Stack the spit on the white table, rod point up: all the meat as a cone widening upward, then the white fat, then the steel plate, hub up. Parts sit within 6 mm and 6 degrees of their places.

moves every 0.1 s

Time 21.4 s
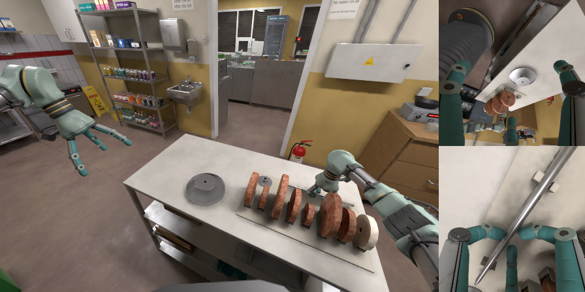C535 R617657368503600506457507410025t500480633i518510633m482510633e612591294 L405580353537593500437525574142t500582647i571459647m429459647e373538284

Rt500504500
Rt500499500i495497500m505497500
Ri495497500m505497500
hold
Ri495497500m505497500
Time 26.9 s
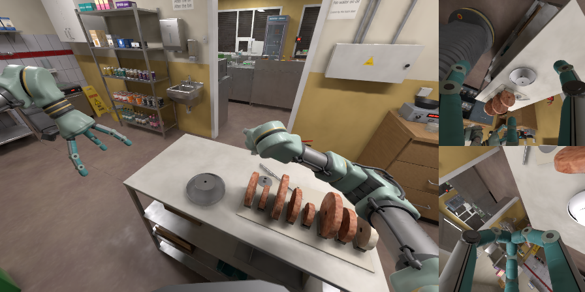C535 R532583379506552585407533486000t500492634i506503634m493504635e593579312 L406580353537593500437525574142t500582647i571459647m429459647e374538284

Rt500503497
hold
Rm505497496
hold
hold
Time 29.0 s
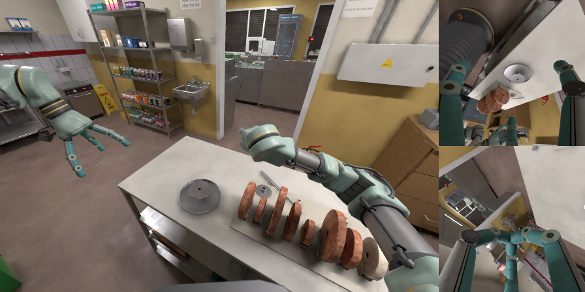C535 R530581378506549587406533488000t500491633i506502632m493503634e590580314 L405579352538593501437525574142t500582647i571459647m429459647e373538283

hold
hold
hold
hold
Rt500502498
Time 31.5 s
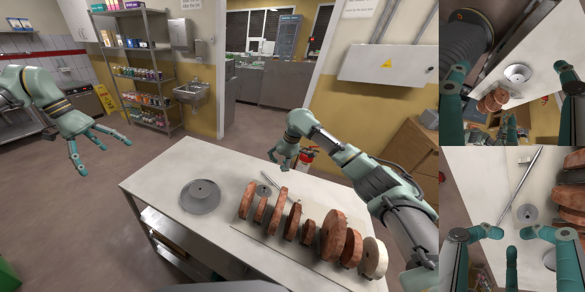C535 R569619382500599512409505458029t500478633i520511632m481511632e597575311 L405580353537593500437525574142t500582647i571459647m429459647e373538284

R519546500487499500500
R513551499492499500500
R507555499
R503555498
R502541498 L501498498
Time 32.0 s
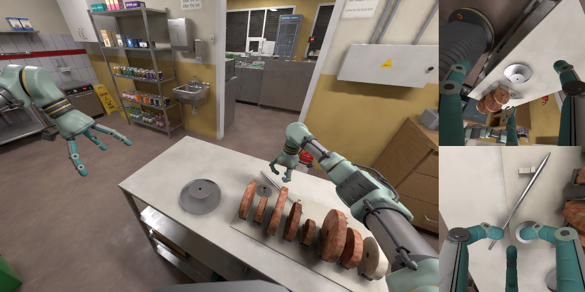C535 R574639382500600500410500456029t500478633i519511632m481511632e590582312 L405580353537593500437525574142t500582647i571459647m429459647e373538283

R501523498500500500500
hold
hold
R500499498
hold
R500501498
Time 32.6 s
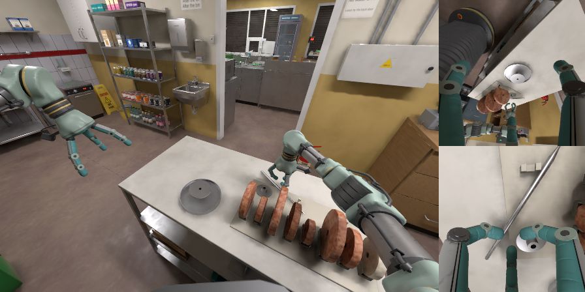C535 R574646382500600500410500456029t500478633i519511632m481511632e589585312 L405579353537593500437525574142t500582647i571459647m429459647e373538283

R499510497
R498521496500501499500
R498531496
R498535497
R499530498
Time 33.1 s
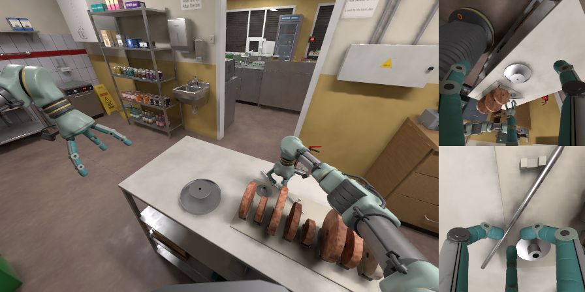C535 R574654381500600500410500457029t500478633i519511632m481511632e586589312 L405579353537593500437525574142t500582647i571459647m429459647e373538283

R500522498501500500500
R501514498
R501510497
R500506497
hold
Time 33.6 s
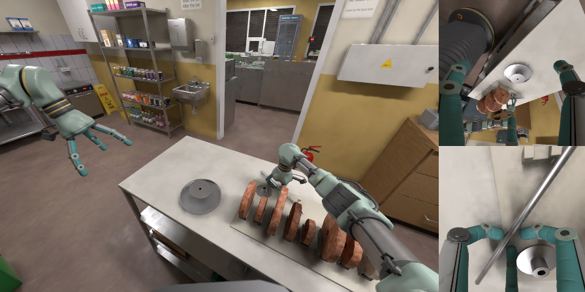C535 R574661381500600500410500457029t500478633i519511632m481511632e585592311 L405579353537593500437525574142t500582647i571459647m429459647e373538283

R500500498
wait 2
Rt500504500i497498500m504499500
Ri496498500m504498500
Rt500504500
Rt500498500i496498500m504498500
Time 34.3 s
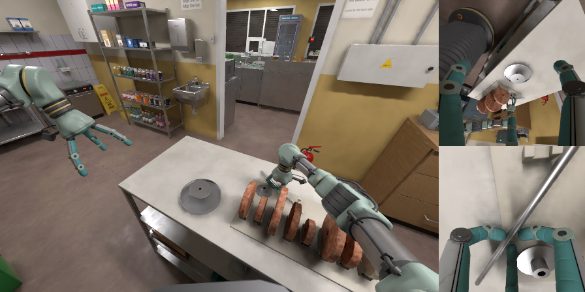C535 R574661381500600500410501457021t500481632i516509632m484509632e584592312 L405580353537593500437525574142t500582647i571459647m429459647e374538284

Ri496498501m504498501
hold
Ri496498501m504498501
Ri496498500m504498500
Ri496498500m504498500
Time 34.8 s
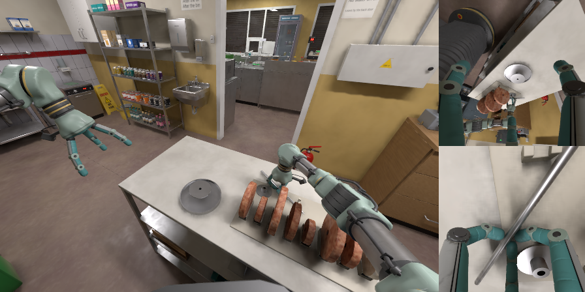C535 R574661381500600500410501457015t500478632i511506632m489506632e584592312 L406580353537593500437525574142t500582647i571459647m429459647e374538284

Ri496498500m504497500
Ri496498500m504497500
Ri496498500m504497500
Ri496498500m499500500
Rt500502500i500499500m501500500
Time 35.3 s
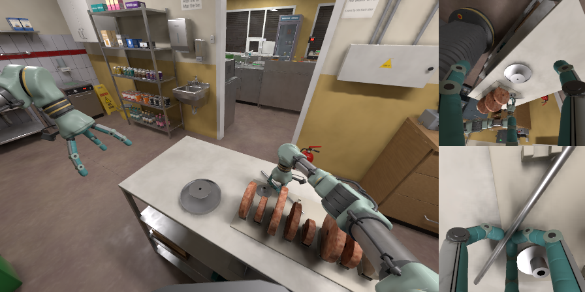C535 R573661381500600500410501457009t500478633i506504633m492504632e584592312 L406580353537593500437525574142t500582647i571459647m429459647e374538284

Rt500506498i496498497m504498497
Rt500509496i493495493m509495493
R501499498t500510495i490494491m511494491
R501495498t500508496i490494492
R501490498t500509496
R501489498m510494493
hold
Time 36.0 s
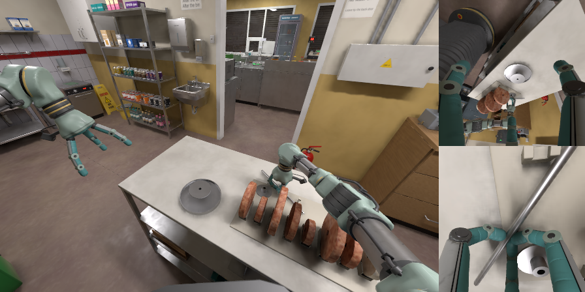C535 R574660381501600500410501457006t500481632i506504631m494504632e585592311 L405580353537593500437525574142t500582647i571459647m429459647e373538283

hold
R500495498
hold
hold
hold
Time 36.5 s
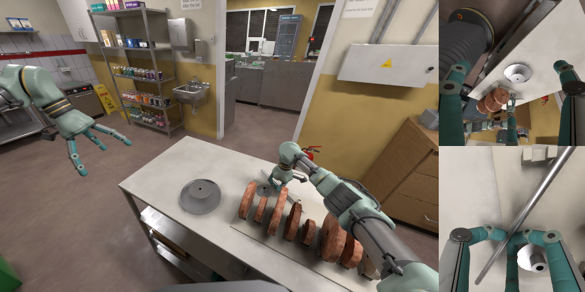C535 R574658381500600500410500457006t500482633i506504632m494504632e585591311 L405579353537593500437525574142t500582647i571459647m429459647e373538283

hold
R500487497
R500477497500499500500
R498466498500493500500
R495461498500485500500
R490460498500478500500
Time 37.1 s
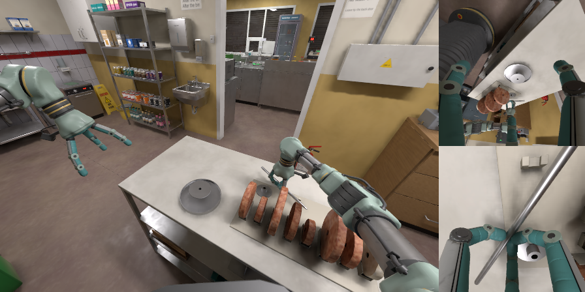C535 R573651381500600500412501452006t500482633i506504632m494504632e588589311 L405579353537593500437525574142t500582647i571459647m429459647e373538283

R485462497500475500500
R481465496500474500500
R478467496500473500500
R476470496500473500500
R474472496500473500500
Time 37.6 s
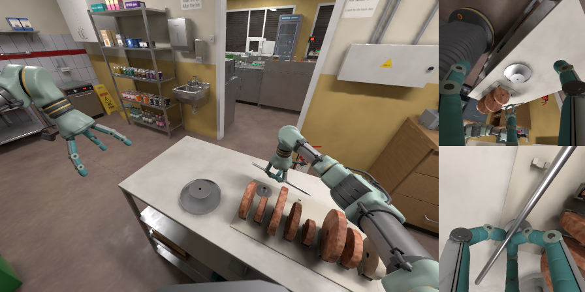C535 R566638380500600500433501425006t500482633i506504632m494504632e588584313 L405579353537593500437525574142t500582647i571459647m429459647e373538283

R473473497500473500500
R472475496500473500500
R471476496500473500500
R470477496500473500500
R469478496500473500500
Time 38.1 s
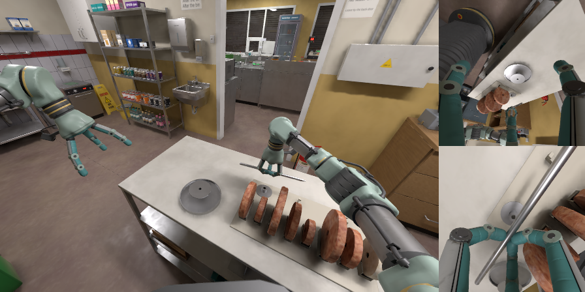C535 R555630380500600501464501407006t500482633i506504632m494504632e584581315 L405580353537593500437525574142t500582647i571459647m429459647e373538283

R469478496500473500500
R469479497500473500500
R468480496500473500500
R468481496500473500500
R468481496500473500500
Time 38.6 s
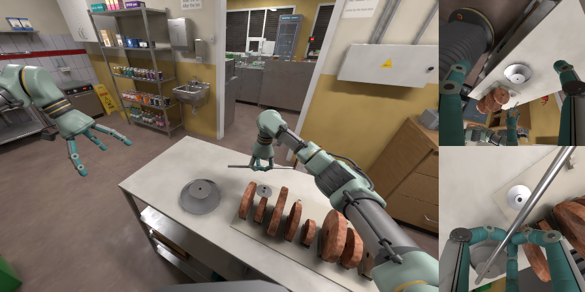C535 R543622379500600500499500400006t500482633i506504632m494504632e577577319 L405580353537593500437525574142t500582647i571459647m429459647e374538283

R468481496500473500500
R468482496500474500500
R469483496501475497500
R470485496503477493500
R472487495505478488500
